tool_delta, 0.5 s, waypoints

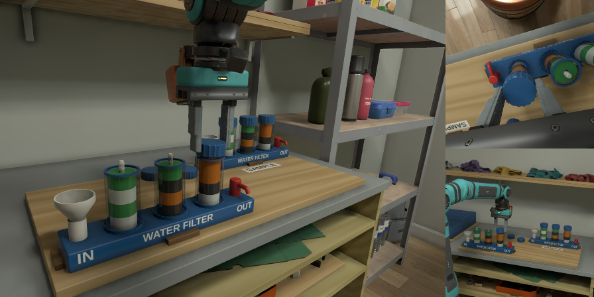R -14 114 481, 0 100 0, -81 0 -58, 48. Camera 267, 1 25 97, 100 -5 0

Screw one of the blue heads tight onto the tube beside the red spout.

R500500500500500649493
